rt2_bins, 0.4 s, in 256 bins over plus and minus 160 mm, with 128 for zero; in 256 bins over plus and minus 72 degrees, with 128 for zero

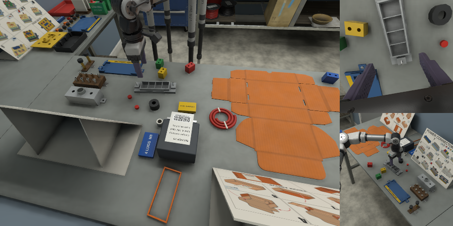R 753 165 114, 0 0 -100, 94 34 0, 76. Base. Camera 1180 509 524, -51 -29 -81, -40 91 -7

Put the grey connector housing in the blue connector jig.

0 125 155 83 128 128 127 79 128 128 128
